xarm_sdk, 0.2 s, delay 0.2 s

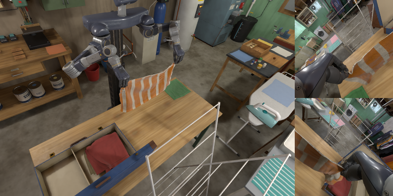R 438 -237 506, 0 -1 -100, 99 15 0, 0, tips 12 41 124, 22 49 125, 1 51 126, -13 47 122, -28 49 109. L 434 261 505, 1 0 -100, -99 13 -1, 0, tips 15 -39 124, 22 -52 126, 5 -49 126, -13 -47 122, -27 -49 109. Base. Camera 1113 -652 1235, -49 47 -73, 62 78 9
right.set_servo_cartesian([438.0, -236.6, 506.3, -179.9, 0.4, 98.7])
right.set_gripper_position(0)
right.move_thumb(11.6, 40.7, 124.3)
right.move_index(22.3, 48.9, 125.3)
right.move_middle(1.3, 50.6, 125.8)
right.move_ring(-12.8, 47.3, 121.9)
right.move_little(-27.7, 48.9, 109.5)
left.set_servo_cartesian([433.5, 260.8, 504.9, -179.3, -0.2, -97.3])
left.set_gripper_position(0)
left.move_thumb(15.4, -38.7, 124.4)
left.move_index(21.8, -52.5, 126.3)
left.move_middle(5.2, -48.9, 126.4)
left.move_ring(-12.9, -47.3, 121.6)
left.move_little(-27.2, -49.3, 109.3)
base.move(0.0, 0.0, 0.0)

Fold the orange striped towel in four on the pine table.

right.set_servo_cartesian([441.6, -243.5, 503.7, -179.7, 0.0, 98.5])
right.move_thumb(20.7, 79.1, 102.4)
right.move_index(17.6, 25.9, 113.9)
right.move_middle(5.4, 37.6, 118.9)
right.move_ring(-12.8, 47.2, 121.9)
right.move_little(-28.0, 49.6, 109.4)
left.set_servo_cartesian([437.1, 254.2, 505.1, -179.5, 0.1, -97.3])
left.move_thumb(20.6, -76.9, 102.4)
left.move_index(19.2, -29.5, 114.3)
left.move_middle(4.9, -35.5, 118.6)
left.move_ring(-12.9, -48.0, 121.6)
left.move_little(-27.1, -50.1, 109.3)
base.move(-19.0, 28.3, 0.2)
